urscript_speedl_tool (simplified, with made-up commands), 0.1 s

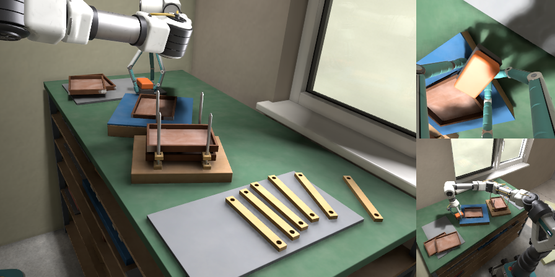R -183 431 1247, 1 99 -16, 86 7 51, 36, tips 0 -45 198, 5 12 194, -9 11 195. Base. Camera 1290, 4 44 90, 100 -8 0

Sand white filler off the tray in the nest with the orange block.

speedl(in_tool([0.141, 0.090, -0.034, -0.02, 0.48, 0.34]), a=5)
rq_move(226)
set_thumb([0.000, 0.000, 0.000])
set_index([0.000, 0.000, 0.000])
set_middle([0.000, 0.000, 0.000])
set_base([0.000, 0.000, 0.00])
